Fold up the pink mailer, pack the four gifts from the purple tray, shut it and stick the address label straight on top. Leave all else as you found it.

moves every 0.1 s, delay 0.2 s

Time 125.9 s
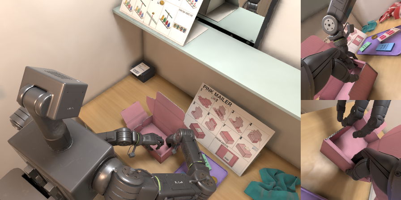C550 R531795407519597488434522572004t513530603i516546603m503548603r489547602l477548591e543722328 L505776403530595505406531484032t512486605i517451603m503432606r490432602l476430592e396752395

L448487569499510503500
L448492569499513501500
L447495570500517500500
L446496571500520500500e464447546
L446497572500522500500e475457533
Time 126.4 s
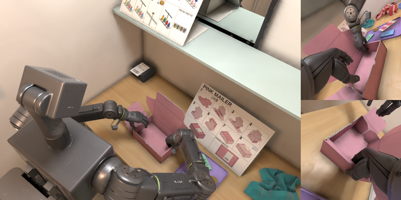C550 R531795407519597488434522572004t512530603i516546603m503548603r490547602l477548591e543722328 L485771431526597500403526499043t513489605i517433605m503432606r490432602l476430592e377736421

L449496569499522499500
L453496563499521498500
L460496554499517497500
L468501545500512498500
L477522534500507499500
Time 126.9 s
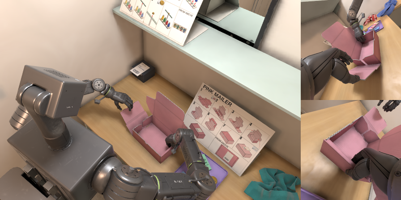C550 R531795407519597488434522572004t512530603i516546603m503548603r490547602l477548591e543722327 L464770460526596492408527527043t513489605i517433605m503432606r490432602l476430592e372724431

L484543525
L491542514
hold
L499510499
hold
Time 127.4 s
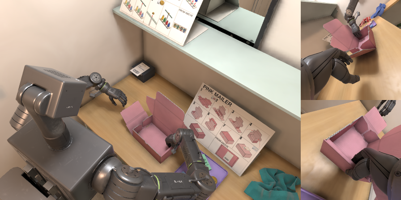C550 R531795407519597488434522572004t512530603i516546603m503548603r490547602l477548591e543722327 L458782471526596490410528533043t513489605i517433605m503432606r490432602l476430592e380726431

hold
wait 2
L501502498500499500500
L504504495
L513499488500501500500
L523489479500505500500
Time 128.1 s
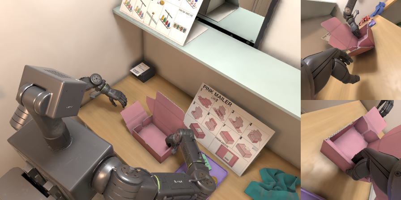C550 R531795407519597488434522572004t512530603i516546603m503548603r490547602l477548591e543722328 L458783470526596491409528532043t513489605i517433605m503432606r490432602l476430592e380727431

L536477470500510500500
L545470463500514500500e520495509
L555474455500516500500
L560481451500517500500
Ri501484493m501497499r500499500 L555492458502516502500
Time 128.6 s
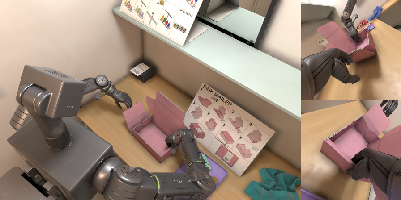C550 R531795407519597488434522572004t512530603i516546603m503548603r490547602l477548591e543722328 L472775458524596487414527544043t513489605i517433605m503432606r490432602l476430592e385726432

L545499470505515504500
L533505481508514506500
Ri502484492r499500500 L527509487510513507500
L523513490512511508500
L521516492513510509500i501497500
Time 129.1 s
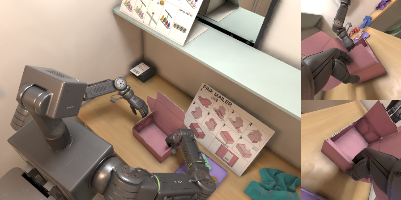C550 R531795407519597488434522572004t512530603i514546603m504547603r490547603l477548591e543722327 L489775446517598488424520561042t513489605i517434605m503433605r490432602l476430592e403726433

Rt503526488i499486493m500499499r501499499 L517518494513508509500i501496500
L514518496513507509500i500495500
L509518498511505508500i500495500
Rt499527487i493488494r500497499 L506517500509504507500
L504516500507502506500
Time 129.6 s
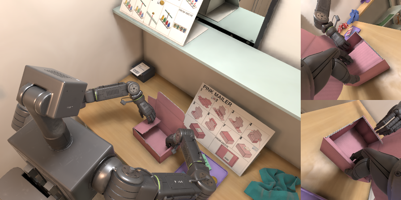C550 R532795407519597488435522573004t516529603i524546603m504547602r490546602l477548591e543722327 L497782444504600505432499573043t513489605i518433605m503432606r490432602l476430592e415724432

L503514498506501505500
Ri498484492m500498499r500499500 L502513497507500506500i499500500m500499500
L501513497509500508500i500502500
L501513498512500511500i500502500
L501513498514500512500t500499499
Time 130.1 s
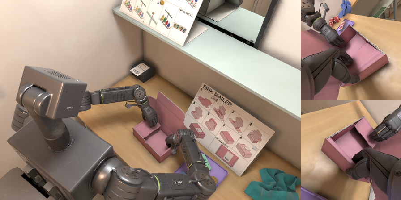C550 R531795406519597488434522572004t513530603i518547603m504548603r489546602l477548591e543722327 L499788444495599515434486574045t512490605i518430605m503434605r490432602l476430592e421724430

L500513499515500513500t500498499m500498501
L500513499514500512500t500495499i500503500m500501500r500504500l500503500
L499510499510500509500t501489499i500506500m500503500r500505500l500506500
Lt501486499i500507500m500504500
Lt501488500i500504500m500502500
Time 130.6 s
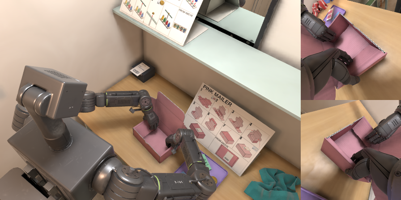C550 R531795407519597488434522572004t514530603i520547603m504548603r489546602l477548591e543722327 L499793444478591535439460568045t512491604i518434605m503433605r490435602l476433592e428722428

Lt501491500i500501500m500501500
Lt501494500i500499500
Lt501496500i500498500m500499500
Lt501487499i500503499m500501499
L498503500t502474495i499510498m500504499
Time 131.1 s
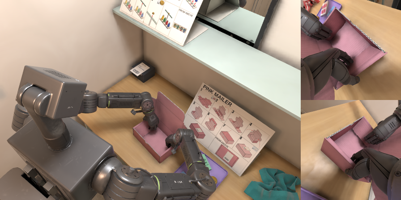C550 R531795407519597488435522572004t514530603i520547603m504548602r489546602l477548591e543722327 L498793444477590536440457567044t512491604i518435605m503435605r490437602l476436592e428722427

L498504501499500499500t504461489i499516496m500508498
L497505501i499515497
L498505500497500497500t504465489i500515496m500509499r500504500l500503500
Ri497484492m500499500r501501500 L499504499494500495500i500513496m500508499r500507500l500506500
L498503500491500492500t503471489i500514496r500506500e493502502
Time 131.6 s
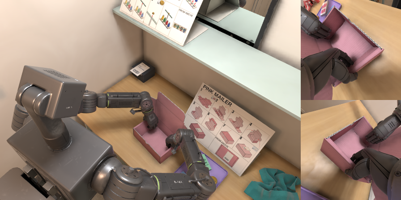C550 R532795406519597488435522572004t514529603i520546603m504547602r489546602l477548591e543722327 L497794445478591535439459568023t513479602i517444604m503442603r490438602l476437592e428722428

L497502501489500490500
Ri500485492m500499500r500497499 L496501502488500489500i500512497
L496500502487500488500t503469487i500515495m501509497r500503500l501503500
L496500503487500488500i500516495m501510497r500505500l501505500
R499500501r499500500 L496500503488500488500i499518494m501511497r500505500
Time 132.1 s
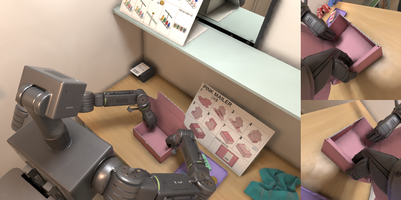C550 R531795406519597488434522572004t512530603i517546603m504547603r490546602l477548591e543722327 L497794446490597521435478573018t512475602i518446604m503444604r490444602l476442592e423724429

L496501503490500490500t504471487r500506498
L496502502493500493500r500507498
L497502502495500496500
hold
L498502500t504474489m500509496r501506498
